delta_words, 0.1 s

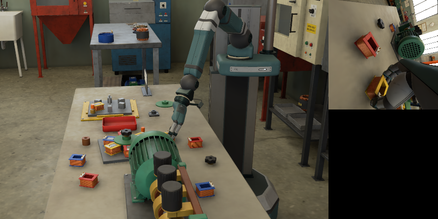R 20 657 1535, -44 90 2, -6 0 -100, 47, tips 15 15 124, 21 77 126, 4 78 125. Base. Camera 681, 0 33 94, 100 1 0

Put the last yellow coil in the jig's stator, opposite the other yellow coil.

R left 1 tipnear 1 cw 9 tipright 9 close 14t502516498i500489499m500493499 B500500500
